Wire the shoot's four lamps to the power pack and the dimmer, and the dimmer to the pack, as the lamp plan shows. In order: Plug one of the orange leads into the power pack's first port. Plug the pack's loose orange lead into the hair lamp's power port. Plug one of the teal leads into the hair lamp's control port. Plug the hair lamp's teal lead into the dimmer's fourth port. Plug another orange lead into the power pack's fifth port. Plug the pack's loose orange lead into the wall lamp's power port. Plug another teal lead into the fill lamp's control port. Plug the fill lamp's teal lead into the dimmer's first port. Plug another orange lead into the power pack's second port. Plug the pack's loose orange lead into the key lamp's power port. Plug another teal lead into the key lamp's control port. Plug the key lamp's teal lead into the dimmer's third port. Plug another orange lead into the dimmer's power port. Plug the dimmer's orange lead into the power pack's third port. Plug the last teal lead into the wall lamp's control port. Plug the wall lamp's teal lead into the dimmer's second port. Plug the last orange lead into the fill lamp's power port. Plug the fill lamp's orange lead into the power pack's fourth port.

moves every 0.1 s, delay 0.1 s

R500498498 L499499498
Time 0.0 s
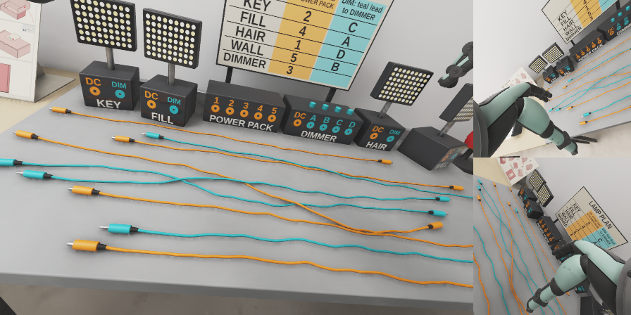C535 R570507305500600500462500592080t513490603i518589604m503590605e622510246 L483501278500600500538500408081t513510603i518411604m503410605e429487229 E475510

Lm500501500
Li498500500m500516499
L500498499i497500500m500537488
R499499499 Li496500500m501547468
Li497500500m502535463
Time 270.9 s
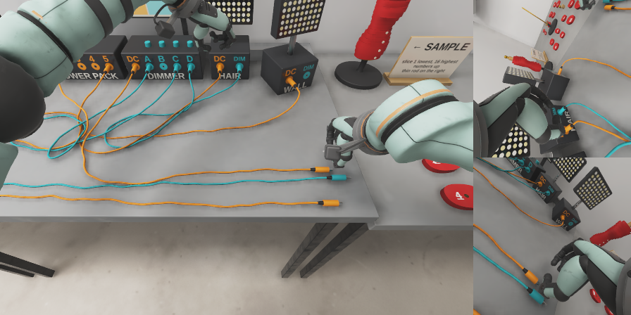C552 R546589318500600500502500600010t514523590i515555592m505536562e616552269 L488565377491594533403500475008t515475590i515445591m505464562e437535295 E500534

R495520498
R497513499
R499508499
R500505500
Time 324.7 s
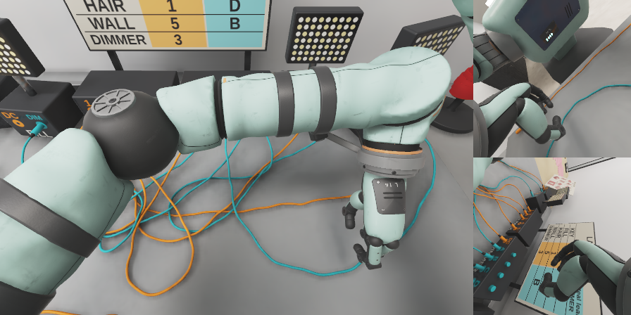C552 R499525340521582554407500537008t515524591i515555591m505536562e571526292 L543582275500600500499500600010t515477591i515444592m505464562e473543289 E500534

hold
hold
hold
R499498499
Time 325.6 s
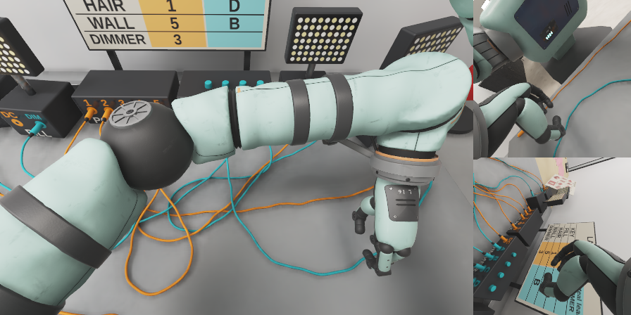C552 R500526340522582553407501537008t515524591i515555591m505536562e573526291 L545582274501600500501500600010t515477591i515444592m505464562e478544286 E500534

R507497496 B479456501
B475450500
B474446500
B474446501
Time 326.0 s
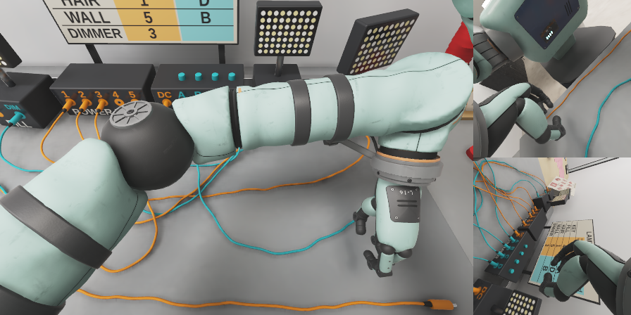C552 R500525340521582553407500537008t515524591i515555591m505536562e571526292 L545582274500600500501500600010t515477591i515444592m505464562e477544286 E500534

B475448501
B477453500
B481462500
B486472500
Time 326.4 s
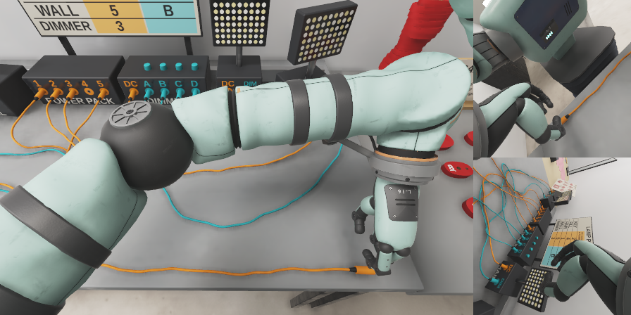C552 R499525340521582553407500537008t515524591i515555591m505536562e570526292 L544582274500600500501500600010t515477591i515444592m505464562e476545287 E500534

B492483500
hold
hold
hold
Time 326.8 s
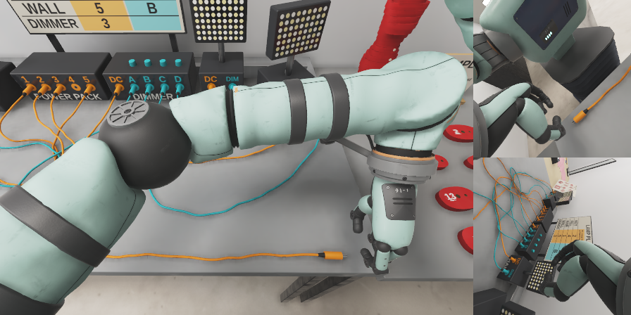C552 R499525340521582554407500537008t515524591i515555591m505536562e569526293 L544582275500600500501500600010t515477591i515444592m505464562e475545288 E500534

hold
hold
hold
hold
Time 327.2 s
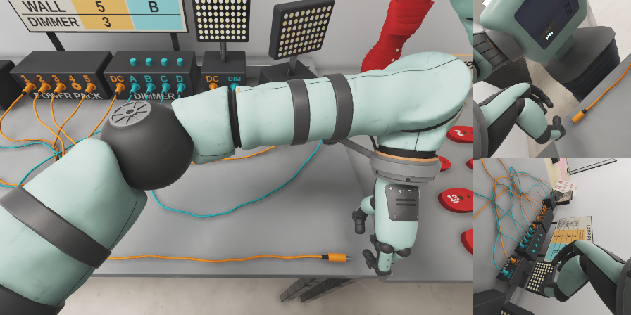C552 R499525340521582553407500537008t515524591i515555591m505536562e571526292 L545582274500600500501500600010t515477591i515444592m505464562e477544287 E500534

hold
L498506498
L499513497500501500500
L499515496500502500500
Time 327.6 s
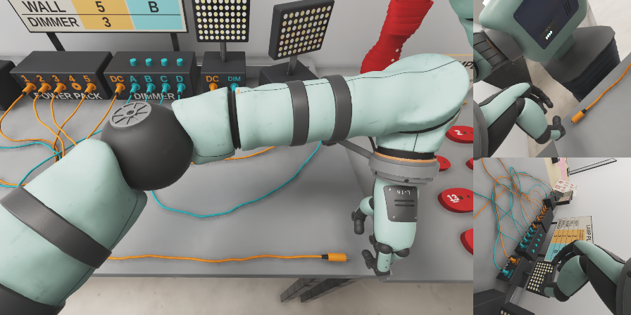C552 R499525340521582553407500537008t515524591i515555591m505536562e571526292 L544584274500600500501500600010t515477591i515444592m505464562e477545287 E500534

L499513497
L499507498
L499502499500500500500
hold
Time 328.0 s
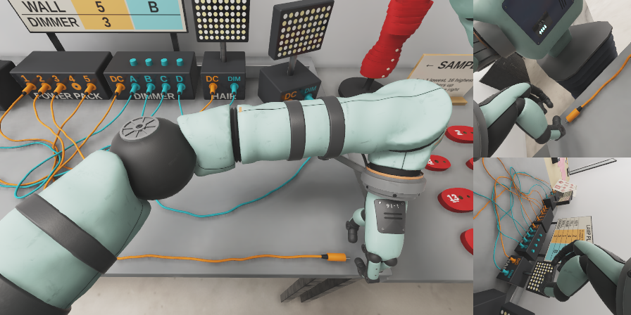C552 R499525340521582553407500537008t515524591i515555591m505536562e571526292 L544589273500600500503500600010t515477591i515444592m505464562e477549286 E500534

hold
hold
L493503500
L488509500
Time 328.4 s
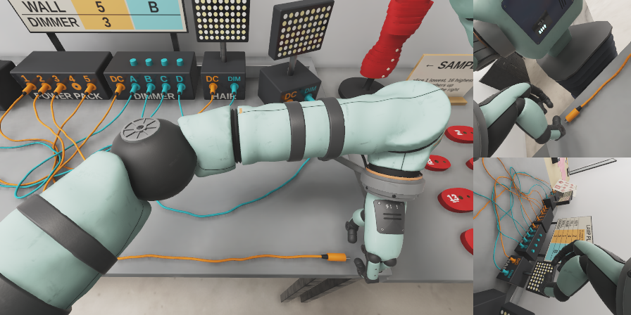C552 R499525340521582553407500537008t515524591i515555591m505536562e571526292 L544590273500600500503500600010t515477591i515444592m505464562e477550286 E500534

L487514500
L489517500
L493516499
L497514499
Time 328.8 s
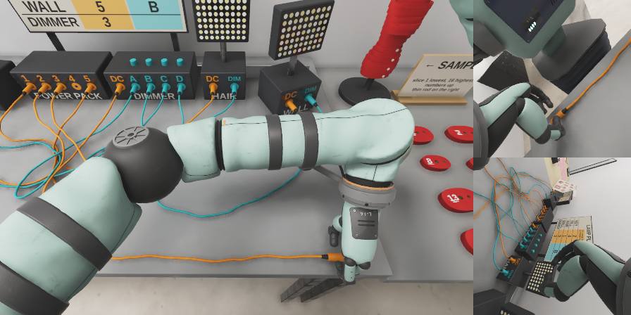C552 R499525340521582553407500537008t515524591i515555591m505536562e571526292 L539597274500600500503500600010t515477591i515444592m505464562e472555288 E500534

L499511499
L499507499
L499503499
hold
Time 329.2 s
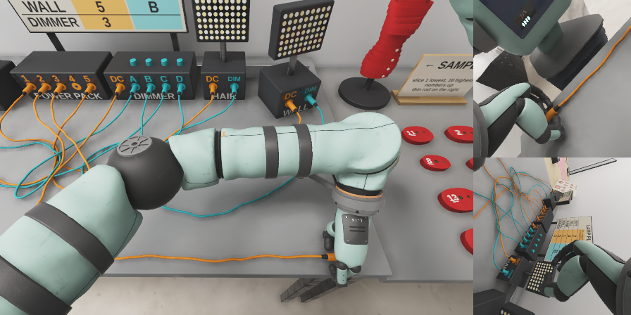C552 R499525340521582553407500537008t515524591i515555591m505536562e571526292 L539601274500600500503500600010t515477591i515444591m505464562e471559288 E500534

hold
Lt500497500i500502501
Lt500495500i500505501
hold
Li500505500
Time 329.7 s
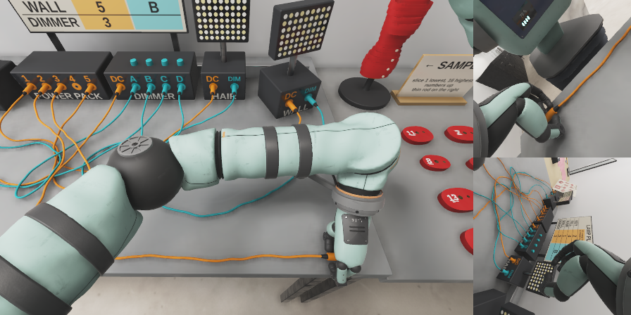C552 R499525340521582553407500537008t515524591i515555591m505536562e571526292 L539602274500600500503500600005t515474591i515447591m505464562e472559288 E500534

Li500505500
Lt500503500i500500501
Lt501495497i501506497m500500499
Lt502486492i503513492m500500497
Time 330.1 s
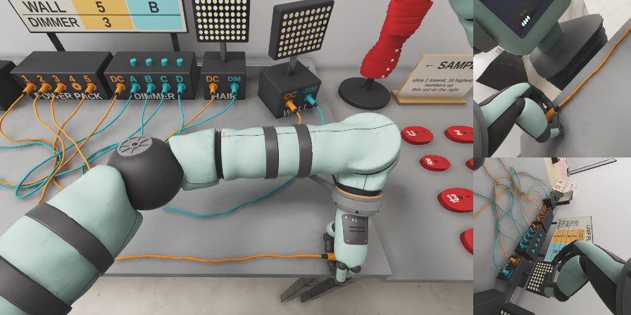C552 R499525340521582553407500537008t515524591i515555591m505536562e571526292 L539602274500600500503500600004t514473590i515450591m505464562e472559288 E500534

Lt503480488i504517488
Lm500500497
Lt503481489i504518489m500500497
hold
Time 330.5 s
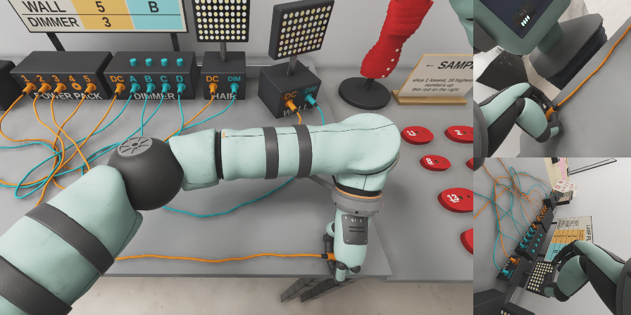C552 R499525340521582553407500537008t515524591i515555591m505536562e571526292 L539602274500600500503500600000t515470588i516452590m506464559e472559288 E500534

Lm500500497
L499498499i504518488
L499493499
L499486499m500500498
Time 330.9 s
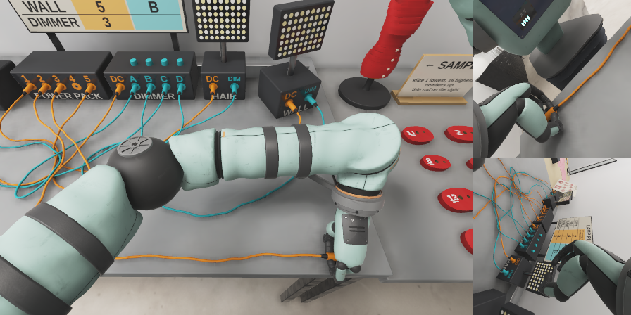C552 R499525340521582553407500537008t515524591i515555591m505536562e571526292 L539601274500600500503500600000t515470589i516452591m506464555e471559288 E500534

L498475500
L494466502500497500500
L483464511500490500500m500499499
L471469521500483500500
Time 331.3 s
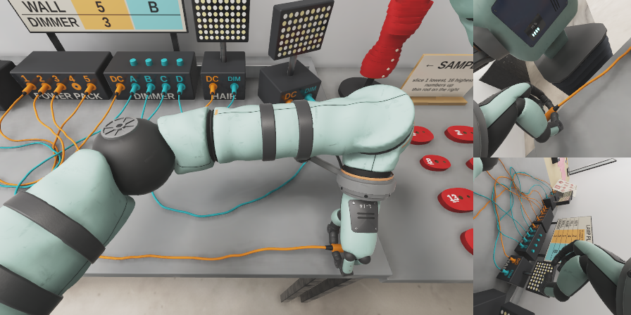C552 R499525340521582553407500537008t515524591i515555591m505536562e571526292 L537590275500600500499500600000t515470589i516452591m506464554e470552290 E500534

L461481529499477500500
L456492533499474500500
L455496534499474501500
L455496534500474501500
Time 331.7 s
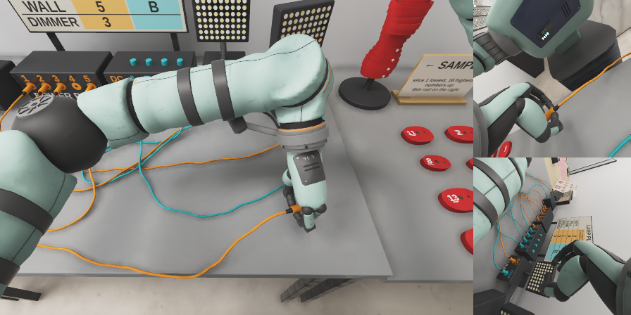C552 R499525340521582553407500537008t515524591i515555591m505536562e571526292 L520583288501600500464500593000t515470589i516452591m506463553e448549295 E500534

L455497533500473501500
R500498498 L455497533500473500500
L455497533500473500500
L456496533500474501500e458495487
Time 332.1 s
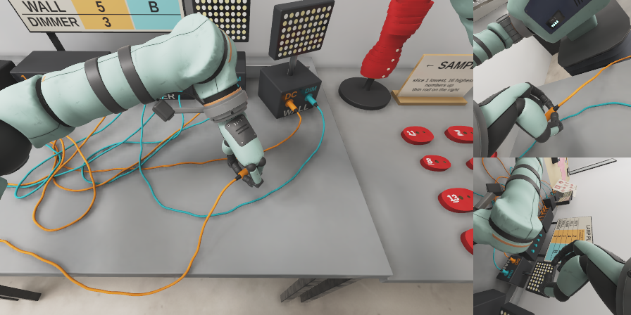C552 R499525340521582553407500537008t515524591i515555591m505536562e572526292 L500582304501600500429500571000t515470589i516452591m506463553e424550293 E500534

L456496534500474501500e463494486
L456497534500473500500e467497484
L457497532500474500500e471497484
L461496529500476500500
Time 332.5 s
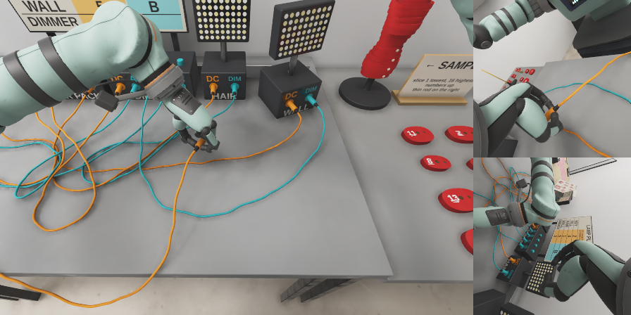C552 R499525340521582554407500537008t515524591i515555591m505536562e572526292 L481581319501600500407501536000t515470589i516452591m506463553e406548286 E500534

L470497523500482501500
L479497515500488501500
L490498507501493500500
hold
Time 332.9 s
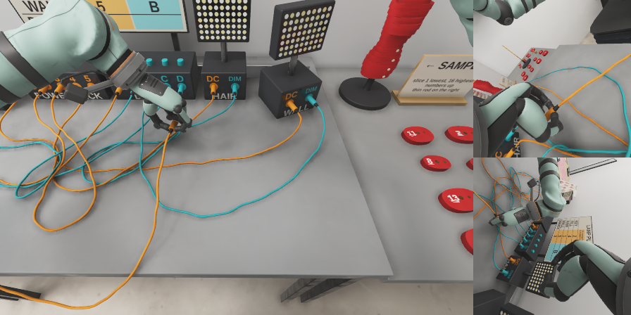C552 R499525340521582553407500537008t515524591i515555591m505536562e572526292 L469581329500600500401500512000t515470589i516452591m506463553e398546281 E500534

hold
hold
hold
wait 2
L502498499i504519486
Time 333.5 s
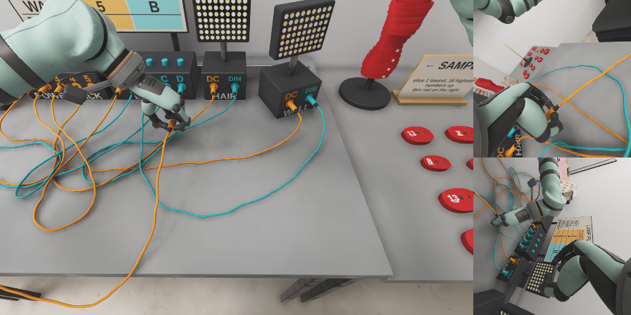C552 R499525340521582553407500537008t515524591i515555591m505536562e572526292 L469581329501600500401501511000t515470589i516452591m506463553e397546281 E500534

hold
L502499498
hold
hold
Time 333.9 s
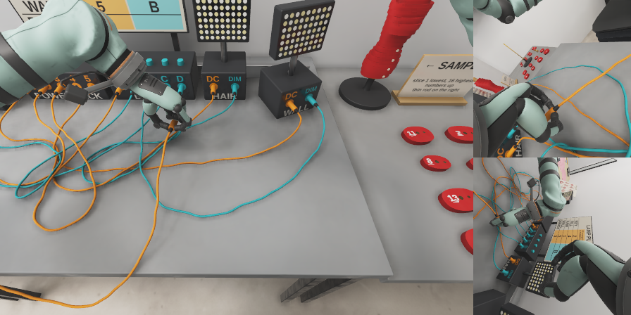C552 R499525340521582553407500537008t515524591i515555591m505536562e572526292 L469581329501600500401501511000t515470589i516452591m506463553e397546281 E500534

L500498499
B500501500
B501506500
B502513500
B504521500
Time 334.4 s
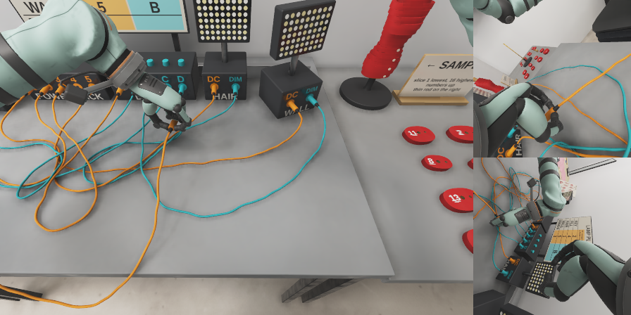C552 R499525340521582554407500537008t515524591i515555591m505536562e571526292 L469580329500600500401500511000t515470589i516452591m506463553e397546281 E500534

B505528500
B506535501
B507542501
L499498499500500500500 B508547501
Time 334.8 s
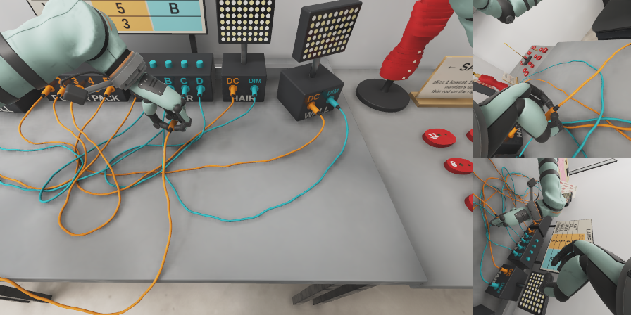C552 R499525340521582553407500537008t515524591i515555591m505536562e573526291 L469581329500600500401500511000t515470589i516452591m506463553e399546280 E500534

B509552501
B510557501
B510561501
B511564501
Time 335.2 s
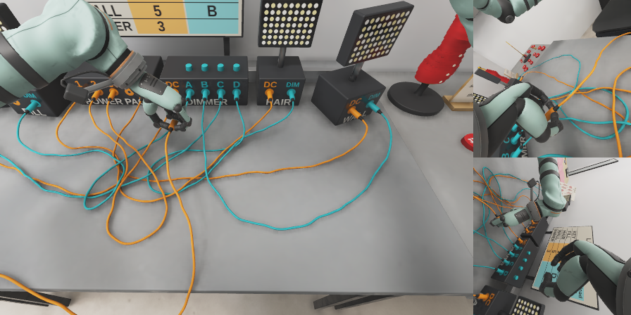C552 R499525340521582553407500537008t515524591i515555591m505536562e575526291 L469580329500600500401500511000t515470589i516452591m506463553e400546280 E500534

B512567501
B512569501
B511569501
Lt503482490 B511569501
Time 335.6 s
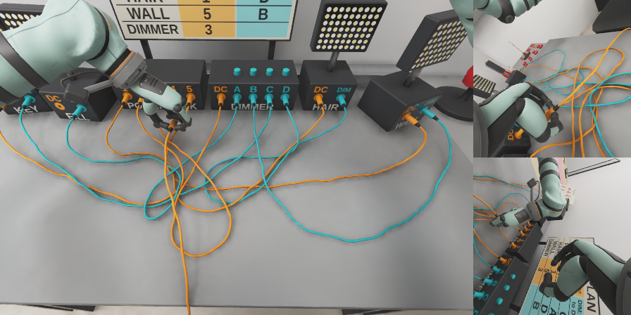C552 R499525340521582553407500537008t515524591i515555591m505536562e576526291 L469581329500600500401500511000t515470589i516452591m506463553e401546280 E500534

B512569501
B512567501
B511564501
B510561501
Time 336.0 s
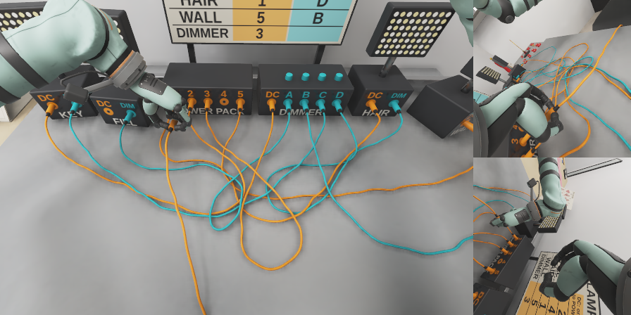C552 R499525340521582553407500537008t515524591i515555591m505536562e576526291 L469581329500600500401500511000t515470589i516452591m506463553e401546280 E500534

B510557501
B509552501
B508547501
B507542501
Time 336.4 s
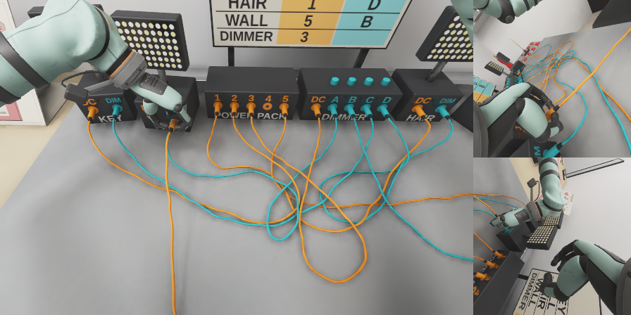C552 R500525340521582553407500537008t515524591i515555591m505536562e575526291 L469581329501600500401501511000t515470589i516453591m506463553e401546280 E500534

B506535500
B505528500
B503521500
B502513500
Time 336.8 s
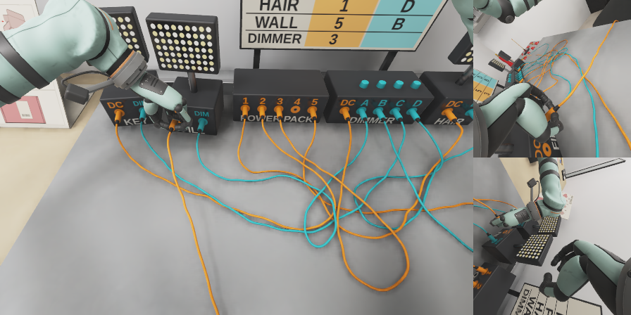C552 R500525340521582553407500537008t515524591i515555591m505536562e574526291 L470581329501600500401501511000t515470589i516453591m506463553e400546281 E500534

B501506500
hold
hold
hold
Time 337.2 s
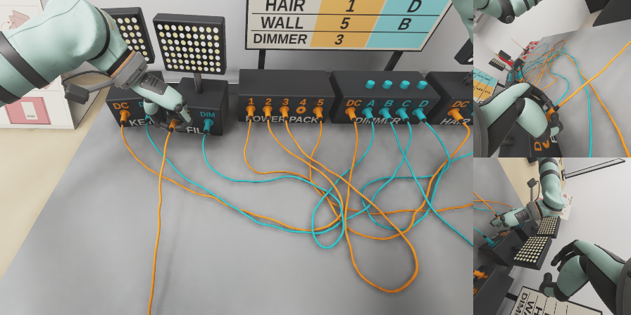C552 R500525340521582553407500537008t515524591i515555591m505536562e572526292 L469580329500600500401500512000t515470589i516453591m506463553e398546281 E500534

hold
hold
hold
hold
